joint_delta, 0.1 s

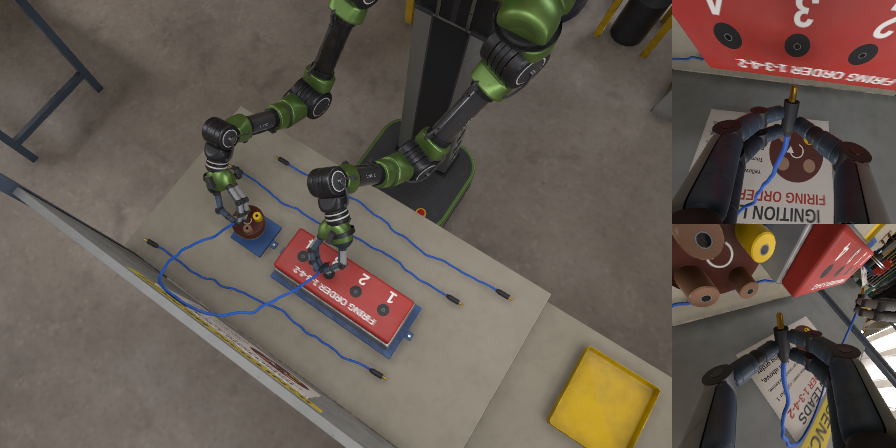R joints 11 29 97 -161 81 80, 732 -195 1048, 47 77 -43, -55 64 54, 9, tips 0 -14 144, 12 12 146, -12 11 146. L joints -23 35 97 -54 -103 -77, 716 84 1077, 68 0 -74, -2 100 -2, 8, tips 0 18 144, 12 -7 146, -12 -6 146. Torso joints 586. Base. Camera 901 351 2313, -23 -23 -95, -57 82 -6

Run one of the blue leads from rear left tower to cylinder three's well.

R497466530504418449491t500527486i500474486m500472484 L487436536482549568492t500472487i500525485m500526484 B500500500
